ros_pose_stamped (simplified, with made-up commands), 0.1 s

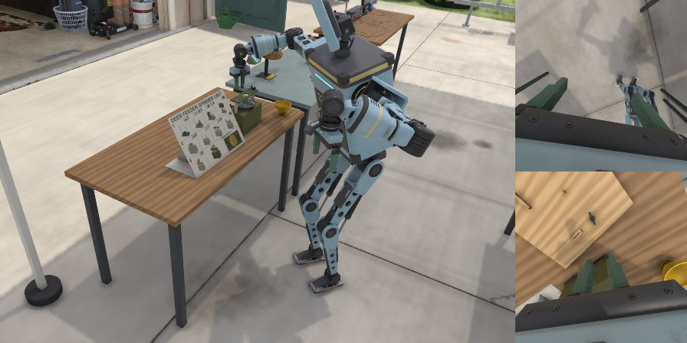R 303 -669 167, -1 1 -100, -96 -27 1, 27. L 380 477 381, 0 0 -100, 0 -100 0, 110. Base. Camera 1042 1535 1134, -31 -77 -55, -94 34 5
right_pose: {position: {x: 0.3029, y: -0.6693, z: 0.1669}, orientation: {x: 0.797, y: -0.604, z: -0.005, w: 0.000}}
right_gripper: {position: 0.0268}
left_pose: {position: {x: 0.3797, y: 0.4766, z: 0.3813}, orientation: {x: -1.000, y: 0.001, z: 0.002, w: 0.001}}
left_gripper: {position: 0.1100}
base: {forward: 0.0000, left: 0.0000, turn_left: 0.000}

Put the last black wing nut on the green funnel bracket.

right_pose: {position: {x: 0.3130, y: -0.6951, z: 0.1219}, orientation: {x: 0.820, y: -0.572, z: -0.002, w: 0.004}}
left_pose: {position: {x: 0.3798, y: 0.4765, z: 0.3814}, orientation: {x: -1.000, y: 0.001, z: 0.002, w: 0.001}}
